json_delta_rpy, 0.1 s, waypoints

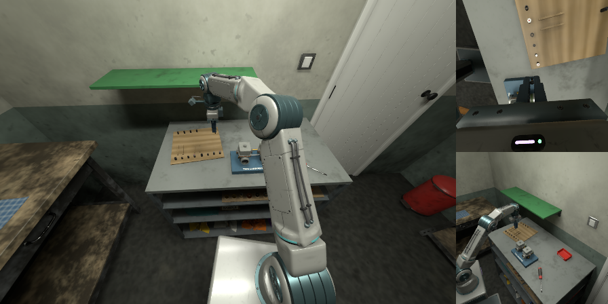R 594 309 209, -1 0 -100, 98 18 -1, 7. Camera 3 161 672, 69 9 -72, 13 -99 0

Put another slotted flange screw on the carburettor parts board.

{"arm": {"position": {"x": 2.9, "y": 46.1, "z": -28.2}, "rotation": {"roll": 0.2, "pitch": -0.5, "yaw": 0.3}, "grip": 0.00}}
